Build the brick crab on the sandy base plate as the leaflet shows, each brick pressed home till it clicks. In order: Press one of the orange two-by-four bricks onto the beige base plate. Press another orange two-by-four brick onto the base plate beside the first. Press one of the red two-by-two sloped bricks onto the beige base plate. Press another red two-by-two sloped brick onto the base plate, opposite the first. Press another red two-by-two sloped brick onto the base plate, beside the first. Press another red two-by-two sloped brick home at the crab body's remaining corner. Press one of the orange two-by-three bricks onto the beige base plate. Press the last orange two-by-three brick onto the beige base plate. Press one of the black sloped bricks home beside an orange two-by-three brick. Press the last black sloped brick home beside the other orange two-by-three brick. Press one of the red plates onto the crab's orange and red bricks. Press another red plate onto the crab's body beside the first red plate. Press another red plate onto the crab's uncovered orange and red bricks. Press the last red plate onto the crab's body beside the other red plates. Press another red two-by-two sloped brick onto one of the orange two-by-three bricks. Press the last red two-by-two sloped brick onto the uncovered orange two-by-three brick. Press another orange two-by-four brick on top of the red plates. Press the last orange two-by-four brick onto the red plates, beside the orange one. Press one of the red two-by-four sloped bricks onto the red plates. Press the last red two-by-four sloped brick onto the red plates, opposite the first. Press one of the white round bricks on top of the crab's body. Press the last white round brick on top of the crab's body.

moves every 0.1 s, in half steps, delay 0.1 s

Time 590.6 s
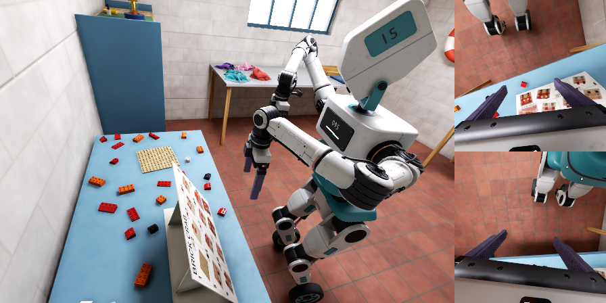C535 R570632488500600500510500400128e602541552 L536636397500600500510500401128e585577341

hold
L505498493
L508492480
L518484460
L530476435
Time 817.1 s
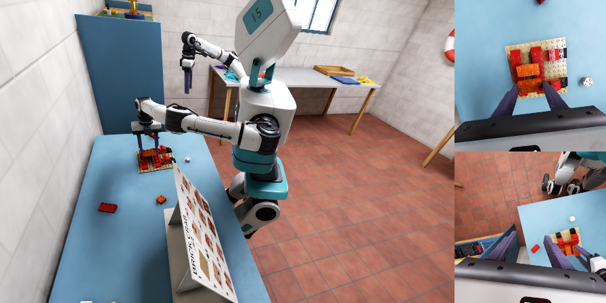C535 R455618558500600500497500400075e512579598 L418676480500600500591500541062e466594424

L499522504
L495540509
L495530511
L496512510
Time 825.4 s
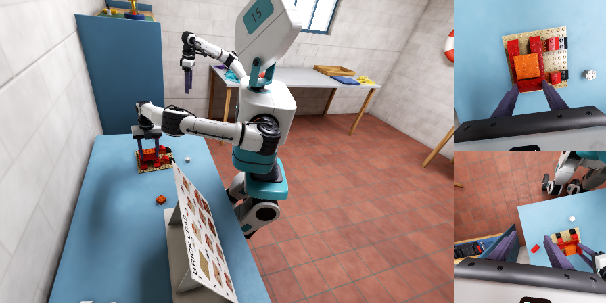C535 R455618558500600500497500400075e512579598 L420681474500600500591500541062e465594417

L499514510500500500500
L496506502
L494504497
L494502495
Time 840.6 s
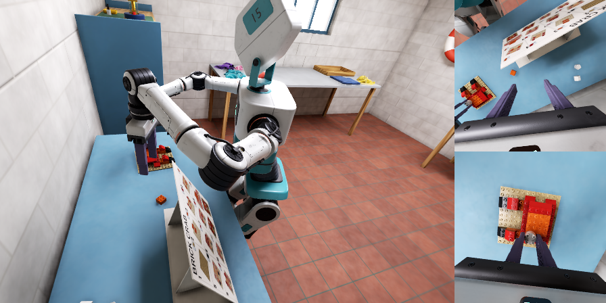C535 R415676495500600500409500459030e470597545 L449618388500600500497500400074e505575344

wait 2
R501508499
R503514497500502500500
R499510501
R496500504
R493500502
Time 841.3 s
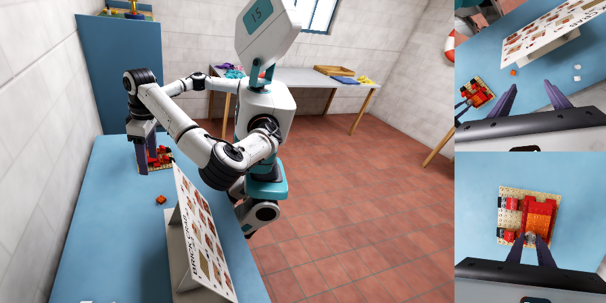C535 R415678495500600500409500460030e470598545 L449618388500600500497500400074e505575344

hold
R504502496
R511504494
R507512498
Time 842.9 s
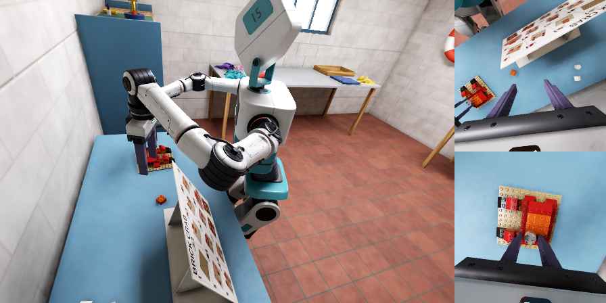C535 R415676494500600500408500460042e470597544 L449618388500600500497500400074e505575344

R512432517500494500500
R520420535500488500500e514448549
R533422556500478500500 L500500500
R546428573500468500500
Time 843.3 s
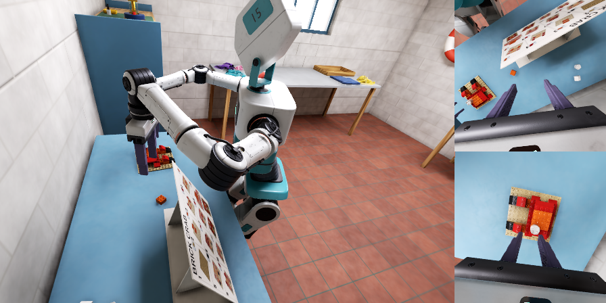C535 R420660502499600500413500451042e473587555 L449618388500600500497500400074e505575344

R552434582499460499500
R554436586500454497500
R555436587501448499500
R555436587501446499500
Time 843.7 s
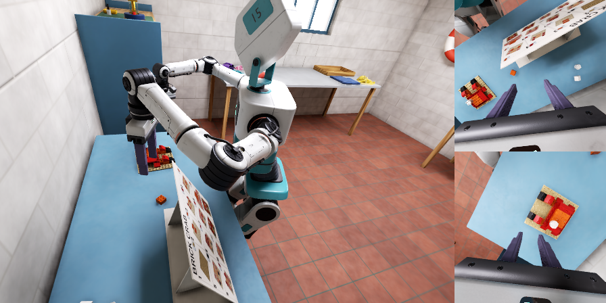C535 R431645520499600499435499424042e484581575 L449618388500600500497500400074e505575344

R557438589503446497500
R555436587501448496500
R555436587500450497500
R554438589501454499500
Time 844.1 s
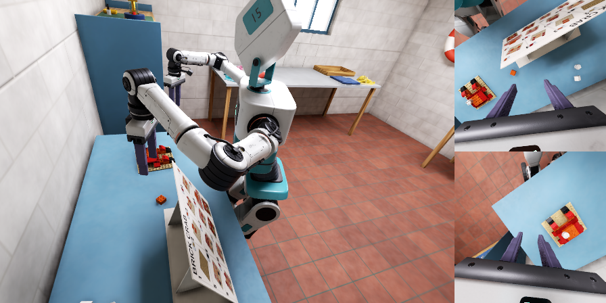C535 R444631540499600499470499405042e499579590 L449618388500600500497500400074e505575344

R552440585501460499500
R548444575501468499500e555492532
R536460555503478497500e539492520
R522476535501488496500
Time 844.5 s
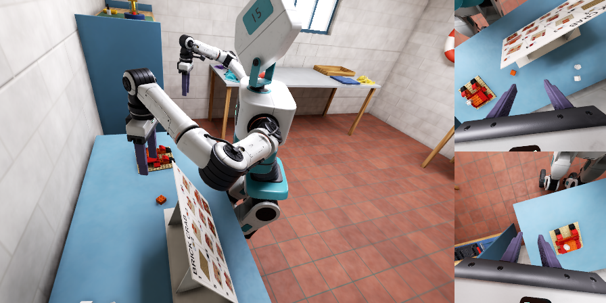C535 R454619556499600500494500400042e511578598 L449618388500600500497500400074e505575344

R509490517
hold
hold
hold
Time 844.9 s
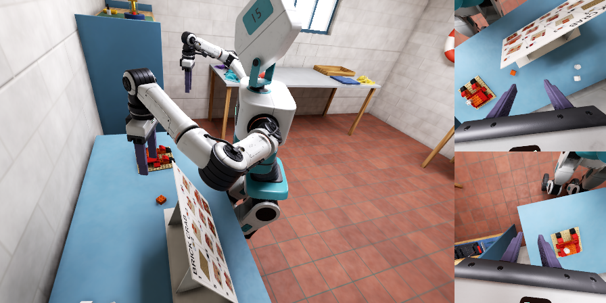C535 R455618558500600500496500400042e512578598 L449618388500600500497500400074e505575344

B499500496
B496500483
B493500467
R502500504 L500498503 B490500452
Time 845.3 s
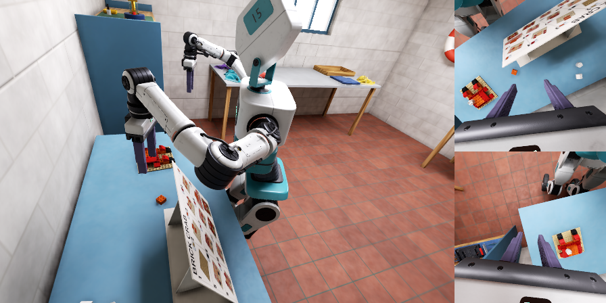C535 R461618563501600500491500400042e520578600 L447618394500600500492500400074e500575347

R502500504 B488501442
L500500503 B487501436
R503498500 B487501436
B488501442
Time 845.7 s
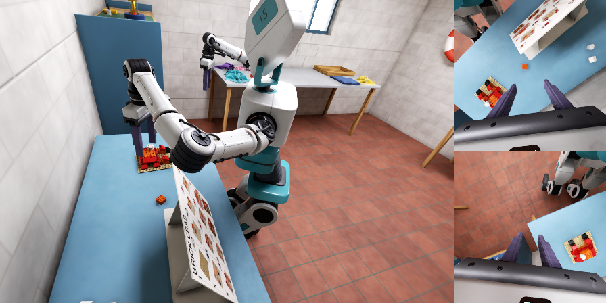C535 R483618577500600500474500403042e544578603 L440618413500600500475500403074e488575356

B490500453
B493500468
R496500498 L499500497 B497500484
R494500498 L500502496
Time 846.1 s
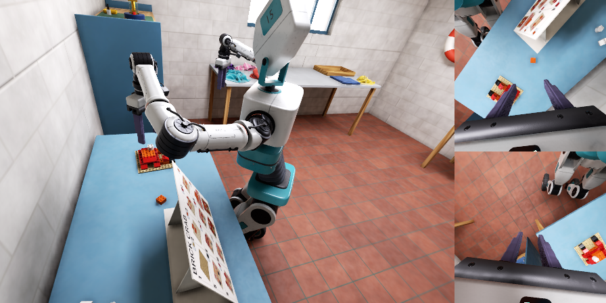C535 R502618586500600500462500408042e570578603 L438617428500600500463500407074e475575368

hold
hold
hold
hold
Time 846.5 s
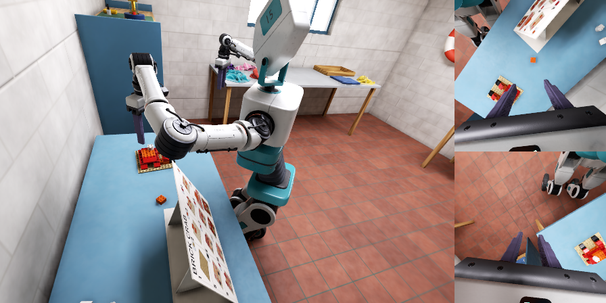C535 R501618585500600500462500408042e569578603 L438618428500600500463500407074e476575367

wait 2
Le507484499
Le512474497
Le514470497
Le515468500
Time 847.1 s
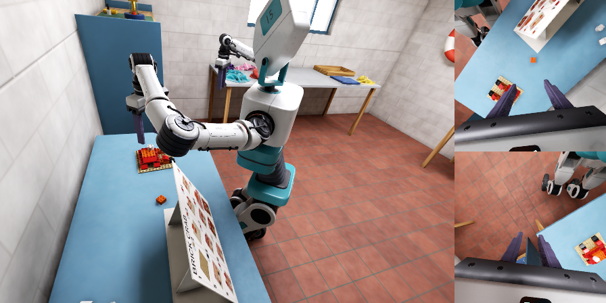C535 R502618585500600500462500408042e569578603 L438618428500600500463500407074e478571367

Le515468500
Le514468502
Le516468503
Le517466505
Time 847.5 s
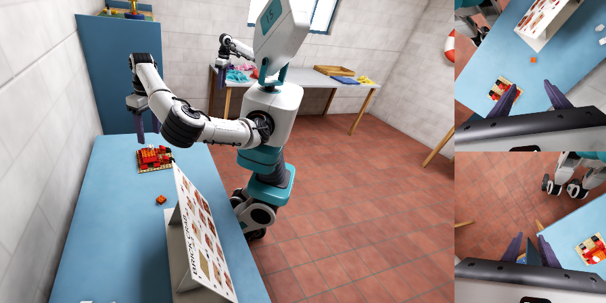C535 R501618585500600500462500408042e569578603 L438618428500600500463500407074e481564367

Le514472504
hold
hold
hold
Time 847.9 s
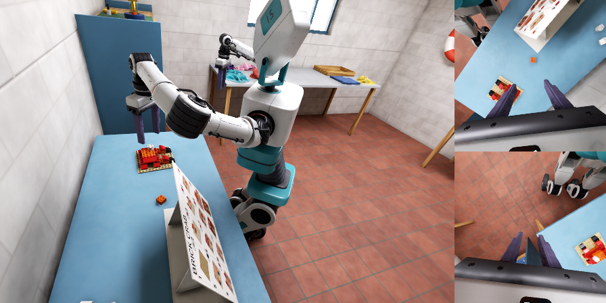C535 R502618585500600500462500408042e569578603 L438618428500600500463500407074e483560368

hold
L502506486500496500486
L501514468500488500500e505534474
L500524439500474500500
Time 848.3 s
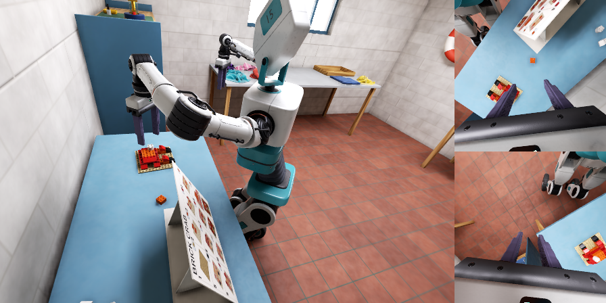C535 R502618586500600500462500408042e569578603 L438619424499600500467500406074e484563365

L500536413500462500500e525568446
L500542398500450500500
L500544393498440499500
L501544392498434499500
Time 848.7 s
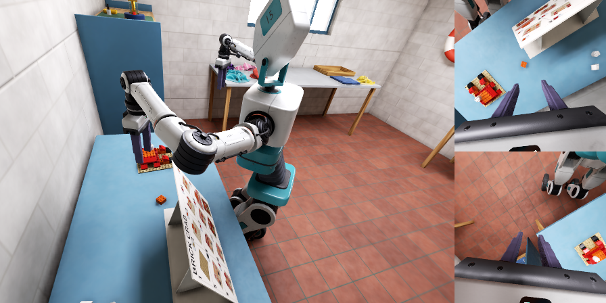C535 R501618585500600500462500408042e569578603 L438628403499600501504501400060e491580352

L501546390498428499500
L501546390498422499500
L501544392498418499500
L501544392498416499500
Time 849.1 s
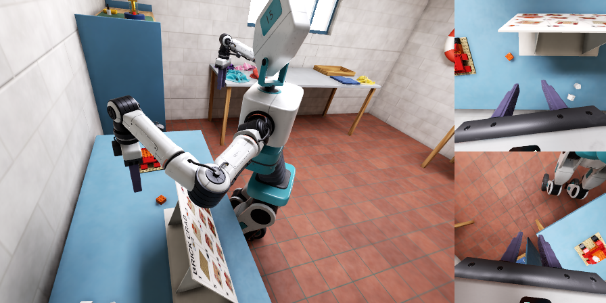C535 R501618585500600500462500408042e569578603 L439638379500600501559501419060e501596345

L500544389498416499500e541538485
L500546389498418499500e538524488
L500544389497418501500
L500544389497420501500
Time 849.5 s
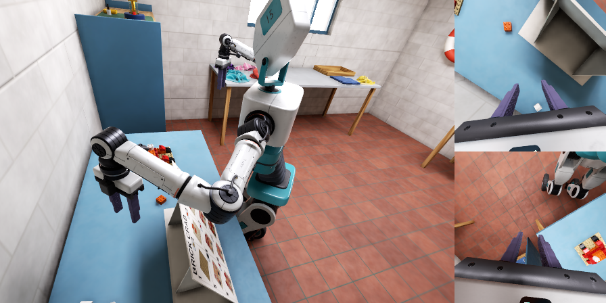C535 R502618585500600500462500408042e569578603 L439647357501600501593500463060e508602343

L500544389497424501500
L497544390497428501500e507506499
L497544390497434501500e497504501
L498544397497444501500e488498502
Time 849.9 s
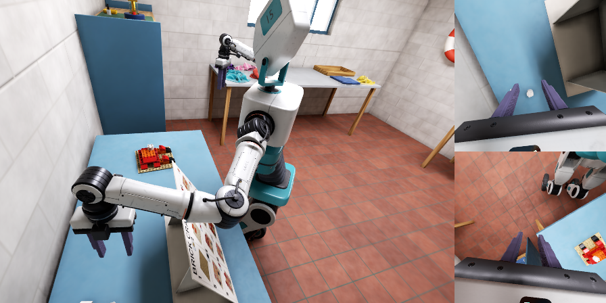C535 R502618585500600500462500408042e569578603 L439659330500600501597499526060e512605342

L498546408497456501500
L496548427497468501500
L495552446497480501500
L495554470497492501500
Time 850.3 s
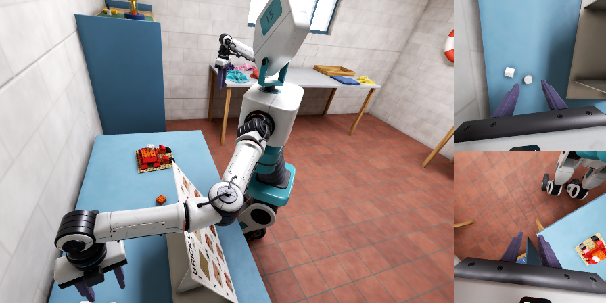C535 R502618585500600500462500408042e569578603 L440668315501600501587499549060e509603343

L496556490497498501500e493486501
L496556498e495482502
L498550499
L498536499
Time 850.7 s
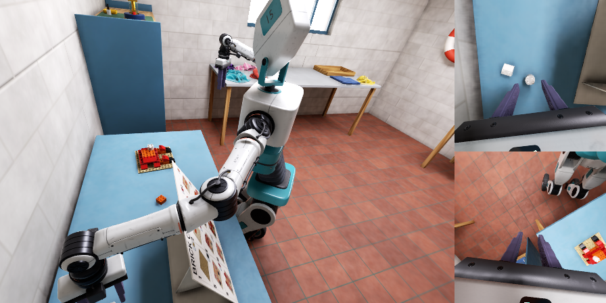C535 R501618585500600500462500408042e569578603 L439681312501600500586499551060e506600344

L498520499
L498508499
L500502500
hold
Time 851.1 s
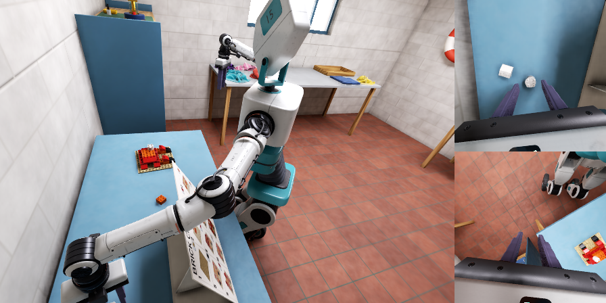C535 R502618585500600500462500408042e569578603 L439685312501600500586500551060e504599344

L500500500
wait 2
L500510504500508500486
L501522507500516500500
L500528504499512502500
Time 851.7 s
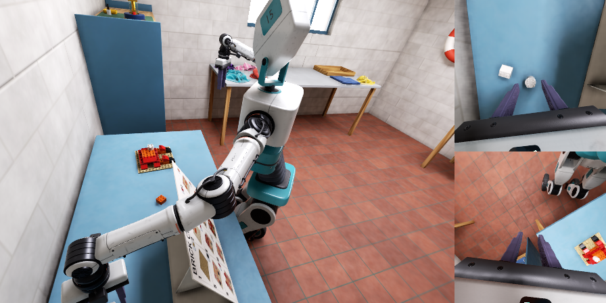C535 R502618585500600500462500408042e569578603 L439687313501600500588500547060e504599344

L499526502
L500516500
L500506500500500500460
L500502500500500500460
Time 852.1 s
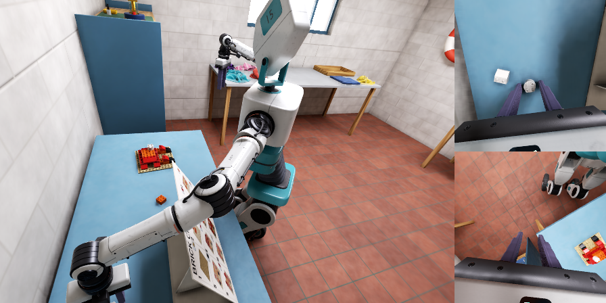C535 R501618585500600500462500408042e569578603 L439691313500600499590500544036e503598345

L500502500500500500469
hold
L500498500
Re501500498 L500480500e505494498
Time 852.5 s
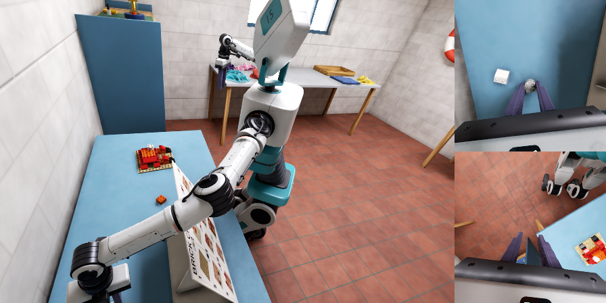C535 R502618585500600500462500408042e569578603 L439691313500600499590500544030e503598345

L500458500
L502434501
L499414502
L500410504501500498500
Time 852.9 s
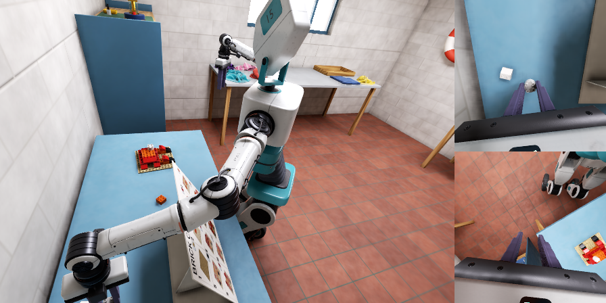C535 R502618585500600500462500408042e569578603 L439677313499600499590501544030e508598343

L499416517
L495438552
L491464587
L488484610
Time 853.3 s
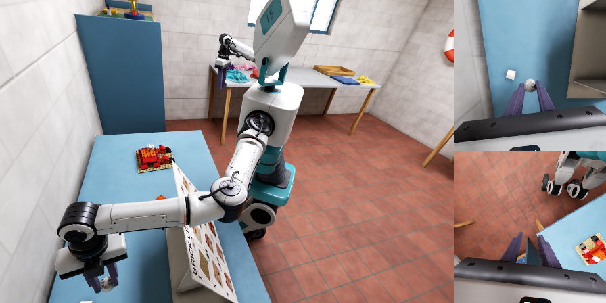C535 R502618585500600500462500408042e569578603 L438663324500600499590501544030e511598342

L489496617
L488500619
L488502621503502499500
L488502621
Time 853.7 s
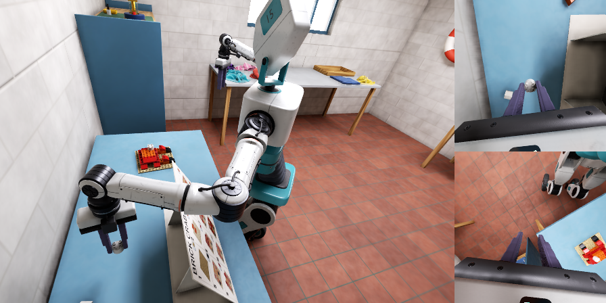C535 R502618585500600500462500408042e569578603 L435662350500600499590501544030e510597342

L488500621
L488500619
L488502619502502501500
L486500618
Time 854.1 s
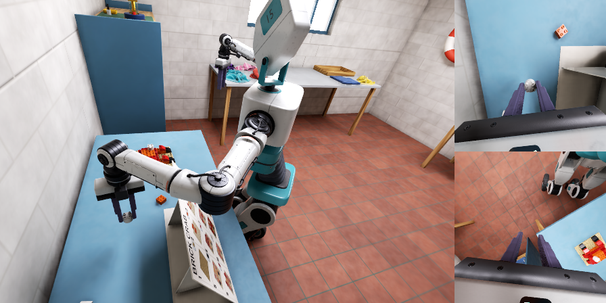C535 R502618585500600500462500408042e569578603 L433663376500600499590501543030e501595345

L487500616
L489500617503502499500
Re498500499 L489500617e435480544
L487500616
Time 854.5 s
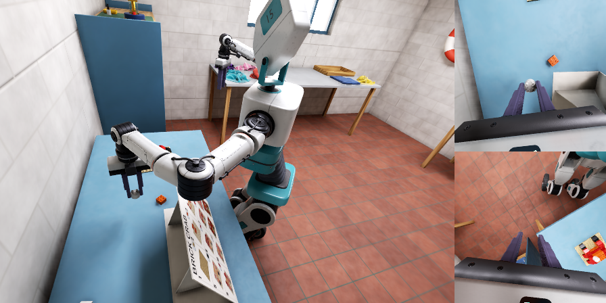C535 R501618585500600500462500408042e569578603 L430663403501600499591500542030e486592354

L485498616
L489500617
L489500617502502501500
L486500618
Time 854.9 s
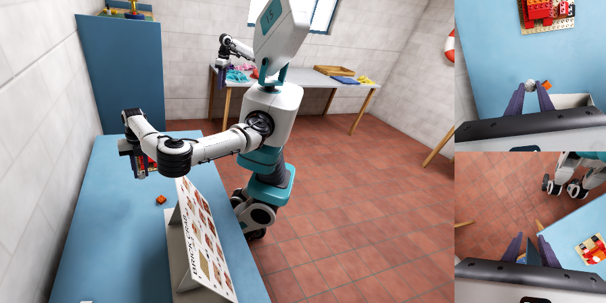C535 R501618585500600500462500408042e569578603 L427662429500600499591500541030e471588369

L487500616e445486588
L487500616
L487500616
L488502615502502501500
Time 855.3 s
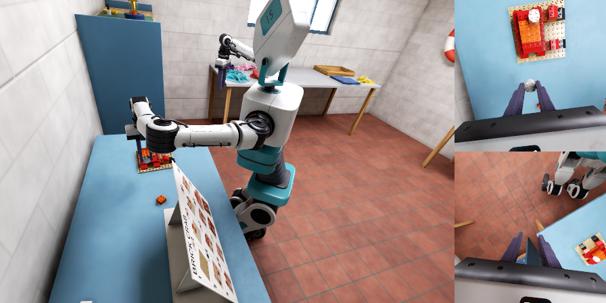C535 R502618585500600500462500408042e569578603 L424663455501600499591500541030e460587390

L489504608
L489512597
L491522583
L494534550
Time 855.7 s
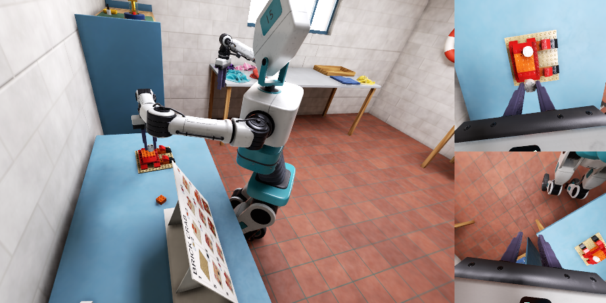C535 R502618585500600500462500408042e569578603 L422665477501600500591499541030e456589411

L496538520
L498530504
L500516500
hold
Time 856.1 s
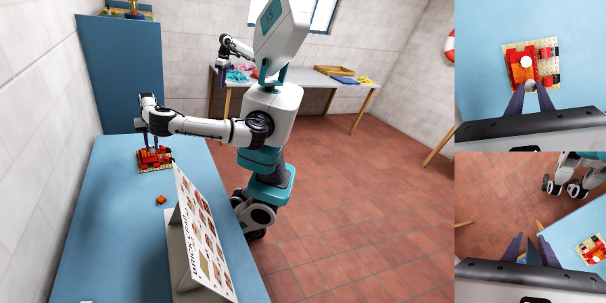C535 R501618585500600500462500408042e569578603 L422672480500600500591500540030e455592414

hold
hold
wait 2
L499520497499502502500
L498538495
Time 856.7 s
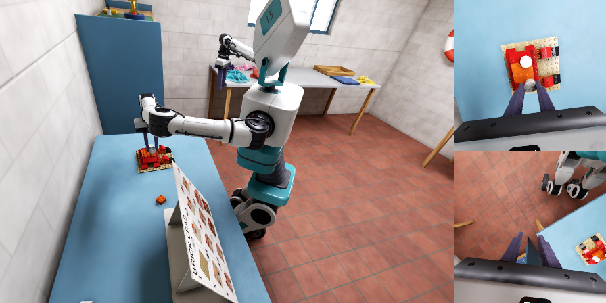C535 R502618585500600500462500408042e569578603 L422673480500600500592500540030e455593414

L502534496
L503518499
L498506504
L496504505
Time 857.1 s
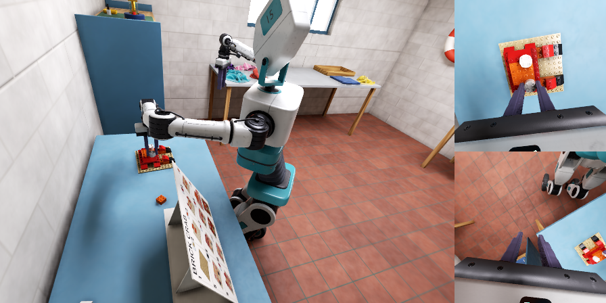C535 R502618585500600500462500408042e569578603 L422678479499600500592501540030e455595414

L495502502
L496500498
L502502496
L509506495
